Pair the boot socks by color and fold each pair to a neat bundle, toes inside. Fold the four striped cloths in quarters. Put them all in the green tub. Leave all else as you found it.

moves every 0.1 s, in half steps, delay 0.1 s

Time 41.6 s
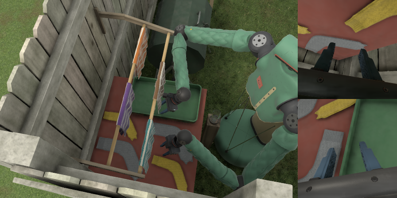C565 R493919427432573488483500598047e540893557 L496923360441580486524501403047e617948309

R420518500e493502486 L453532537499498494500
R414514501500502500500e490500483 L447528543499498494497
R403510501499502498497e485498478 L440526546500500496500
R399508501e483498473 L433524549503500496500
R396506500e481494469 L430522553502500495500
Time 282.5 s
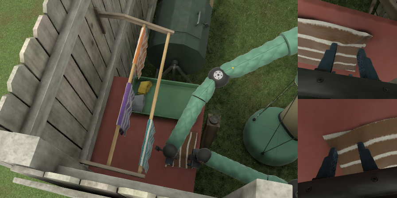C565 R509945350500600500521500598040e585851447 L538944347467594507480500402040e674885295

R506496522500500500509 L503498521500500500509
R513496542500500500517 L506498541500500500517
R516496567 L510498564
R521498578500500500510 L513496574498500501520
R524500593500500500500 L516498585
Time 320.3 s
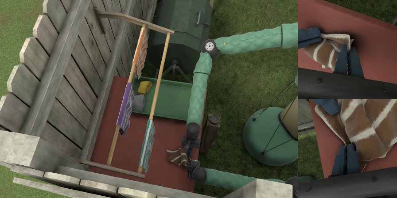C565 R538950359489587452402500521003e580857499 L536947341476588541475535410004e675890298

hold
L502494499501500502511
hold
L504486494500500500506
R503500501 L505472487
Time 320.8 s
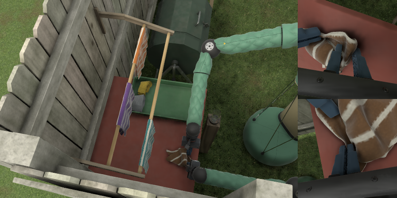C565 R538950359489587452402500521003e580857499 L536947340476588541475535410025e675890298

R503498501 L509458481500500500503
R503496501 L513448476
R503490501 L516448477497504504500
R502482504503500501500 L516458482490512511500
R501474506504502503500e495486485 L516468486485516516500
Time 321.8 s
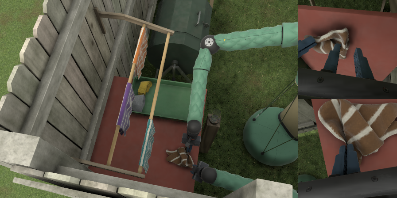C565 R537940362486588456403495522003e578850502 L542930332466589531454513412028e684884285

R496450515504502503500 L516476492483518517500
R494446516505500506500 L515474495483520517500
R493446519505500506500 L516472497483522517500
R492444521505502506500 L517472499483522517500
R489440523505502506500 L517472499482522517503
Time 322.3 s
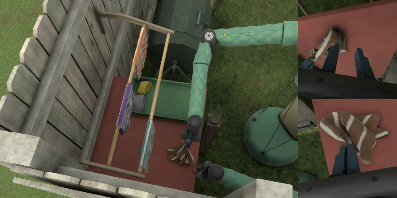C565 R536928366482589458403491523003e577842506 L545925330459588525440494420031e690880279

R488436526505502506500e496468506 L518474496482522517500
R483434526505502506500e496464506 L517476499483524517500
R487436524505502506500 L513478500483524517500
R484432523505502506500 L510480498483522517500
R483432521504502505500 L506484499483522517500
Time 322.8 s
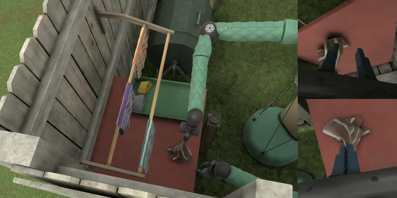C565 R531911372475590463404484524003e576832512 L549919330450584520426471439034e695878274

R485430520504502505500 L506490499486518513503
R488430517504502505500
R488428517e497466495
R487426515504500503500e498466496 L501498502500500500500
R487422515504500503500 Le486498509
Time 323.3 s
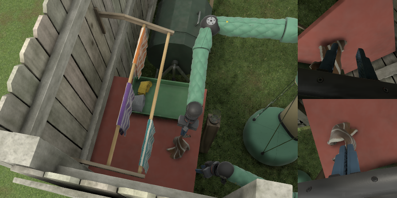C565 R527893377472590466405480525003e577822516 L550917329446582519423461449037e698877272

R489424514504502503500
R486416513502502504500
R488420512504502503500
R490432507504500503500
R497464504
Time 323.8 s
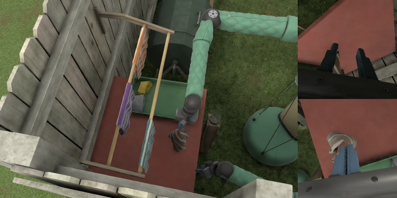C565 R523875380469590469406477525003e577812518 L550917330446582519423461449037e697876271

hold
hold
hold
hold
hold
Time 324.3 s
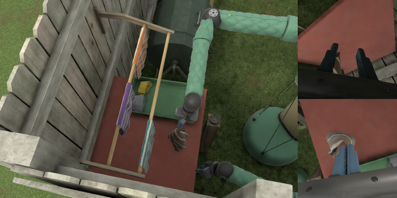C565 R522871380469590469406476525003e577810518 L550917330446582519423461449037e697876272

R504498503 L504496503
hold
hold
hold
hold
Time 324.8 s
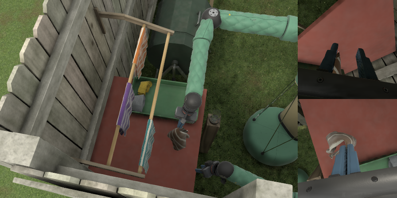C565 R523871380469590469406476525003e577810518 L550917330446582519423461449037e697876272

hold
hold
hold
hold
hold
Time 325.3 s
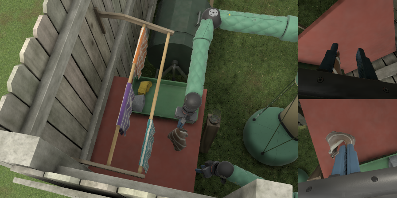C565 R523871380469590469406476525003e577810518 L550917330446582519423461449037e697876272

hold
hold
hold
hold
hold
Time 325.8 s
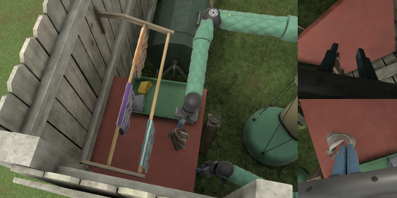C565 R523871380469590469406476525003e577810518 L550917330446582519423461449037e697876272

hold
hold
hold
hold
hold
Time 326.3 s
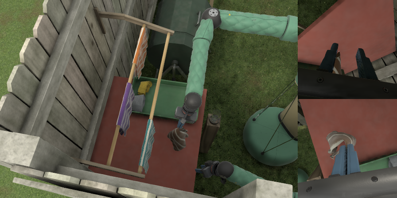C565 R523871380469590469406476525003e577810518 L550917330446582519423461449037e697876272

hold
hold
hold
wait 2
R499484498500514500500 L504484509506492504500
R498472496500526500500 L505472515512484507503
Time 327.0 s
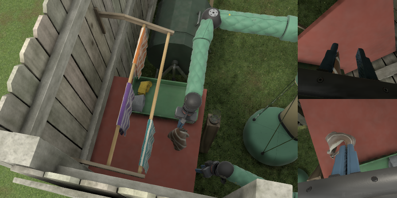C565 R523871380469590469406476525003e577810518 L550917330446582519423461449037e697876272

R499466494500532500500 L507468519516482510500
R501468493500532500500 L505468520516482510500
R499470494501532502500 L505468520516482510500
R497470495501532502500 L503470521518480509500
R500472496500532500500 L504470522518480509500
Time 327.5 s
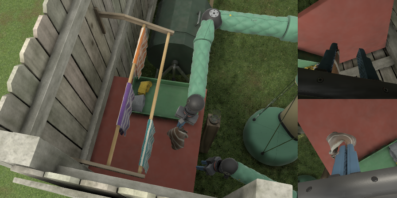C565 R522865379463590477414476546003e577806513 L550911334438576520434463435040e701880272

R500472496500532500500 L506470522515482508503
R499472498500532500500e494486454 L506468522516482510500
R500470496500532500500 L504470522516480510500
R500472496501532502500 L505470524516480510500
R500474496501534502500 L504468522516482510500
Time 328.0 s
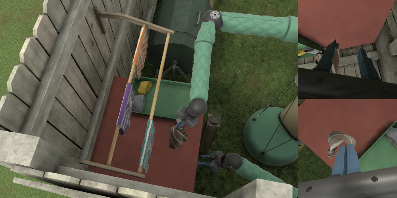C565 R521859378458590489431476568003e576801506 L551904339428567519450468420043e703887275

R500474496500534500500 L502470523519486511500
R499474498500534500500 L499470525519488513500
R499476498500534500500 L496472529519490513500
R499476498500534500500 L489470529519490513500
R496476497500534500500 L485470529519490513500
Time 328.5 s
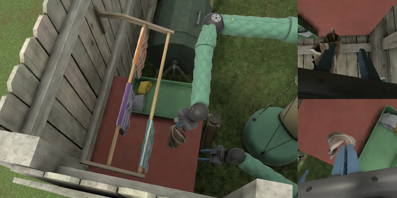C565 R520852376456590504457476587003e576797498 L550896346419555518465479409043e704895280

R496478497500532500500 L482470533521492512500
R496478500500532500500 L480472534522492514500
R496478500501534502500 L478470533520490515500
R495478498501534502500e500494445 L476472533519490513500
R496480497500532500500 L478472533519490513500
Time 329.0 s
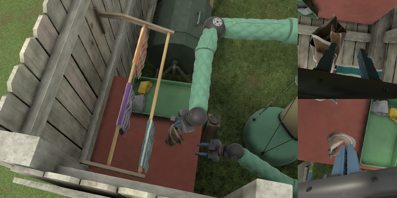C565 R519848375459590515482476595003e576795489 L545890352412543520474492404043e702904290

R500486500500520500500 L488482521
L497492508
hold
hold
hold
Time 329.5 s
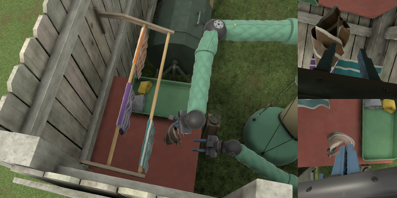C565 R518845375462590522500476597003e576793485 L541886357408535519479500402043e699910297

hold
hold
hold
R503496501
hold
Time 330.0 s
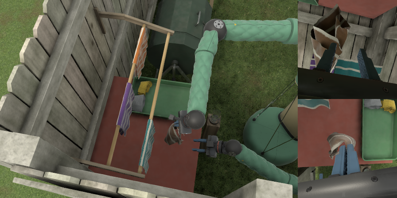C565 R518845375462590522500476597003e576793485 L541886357408535519479500402043e699910297

hold
hold
hold
hold
hold
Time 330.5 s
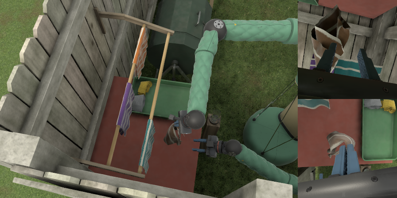C565 R518845375462590522500476597003e576793485 L541886357408535519479500402043e699910297

hold
hold
hold
hold
hold
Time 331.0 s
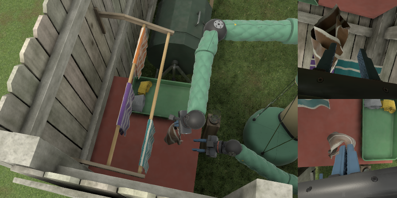C565 R518845375462590522500476597003e576793485 L541886357408535519479500402043e699909297

hold
hold
hold
L483510517500500496503
L465522530498500492505
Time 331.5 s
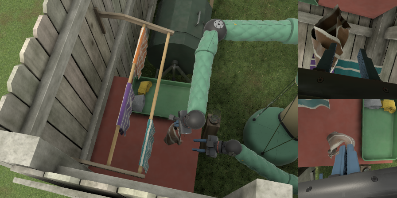C565 R518845375462590522500476597003e576793485 L541886357408535519479500402043e699909297

L457526536497500488500
L460524528497500488500
L463520520
L467516514
L469514510
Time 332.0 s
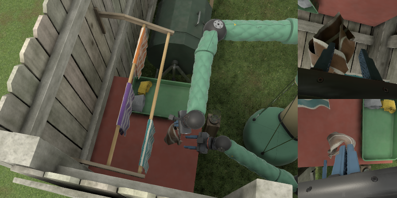C565 R517845375462590522500476597003e576793484 L530893364412543519479500402048e689908303

L469510510
L469510510
L473508508
L476506509e469486514
L480504505
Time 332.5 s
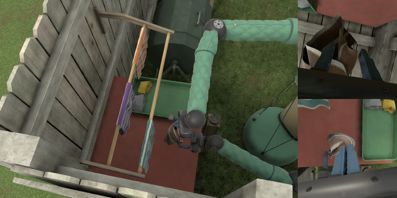C565 R517845375462590522500476597003e576793485 L521897366412543519479500402048e683907308

L490500502
L498498501
hold
hold
hold
hold
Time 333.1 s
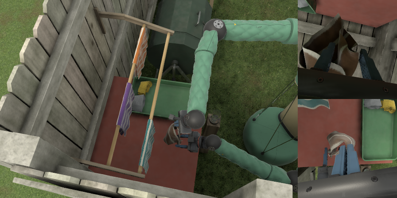C565 R517845375462590522500476597003e577793485 L519897367411543519479500402048e681906309

hold
hold
hold
hold
hold
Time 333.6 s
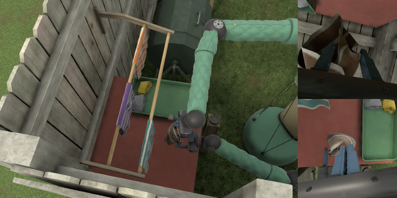C565 R517845375462590522500476597003e576793485 L519898367411543519479500402048e681906309

hold
hold
hold
L527484492500506500500
L549474486500512500497
